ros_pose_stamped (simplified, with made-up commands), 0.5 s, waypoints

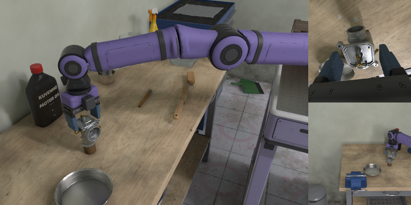R 721 -804 129, 1 0 -100, -96 28 -1, 72. Camera 1234 -332 622, -76 -35 -55, -42 91 -1
pose: {position: {x: 0.7207, y: -0.8038, z: 0.1292}, orientation: {x: -0.600, y: 0.800, z: -0.003, w: 0.003}}
gripper: {position: 0.0719}

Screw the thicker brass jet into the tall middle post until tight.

pose: {position: {x: 0.7208, y: -0.8043, z: 0.1252}, orientation: {x: -0.599, y: 0.801, z: -0.003, w: 0.003}}
